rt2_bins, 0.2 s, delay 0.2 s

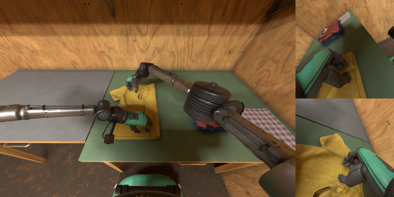R 641 103 830, -1 1 -100, 50 87 0, 29, tips 15 24 124, 21 69 125, 4 69 125, -13 69 122, -28 72 109. L 350 24 828, -1 -16 -99, -17 97 -15, 26, tips 15 -27 124, 21 -67 125, 4 -67 125, -13 -67 121, -28 -70 109. Base. Head 0 40. Camera 140 0 1293, 68 0 -74, 0 -100 0

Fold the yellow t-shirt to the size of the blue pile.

0 125 130 143 128 128 128 161 128 128 128 128 128 128 128 128 128 128 128 128 128 128 128 135 137 143 139 128 126 166 128 129 128 128 127 128 128 127 128 128 128 128 128 127 128 128 128 128 128 128
